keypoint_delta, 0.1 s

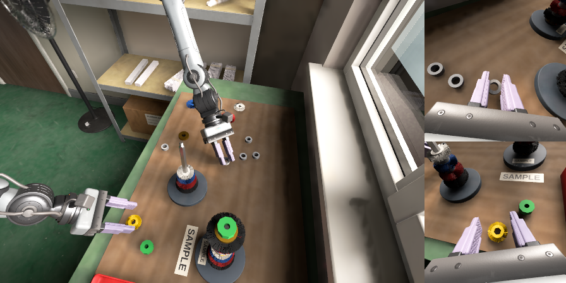R -207 556 197, 76 65 10, 13 0 -99, 53. L 61 574 398, 35 64 -68, -89 0 -46, 24. Base. Camera 615, 2 77 64, 100 -2 0

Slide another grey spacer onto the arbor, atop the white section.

R500500501 L490461493508500504493500497 B500500500
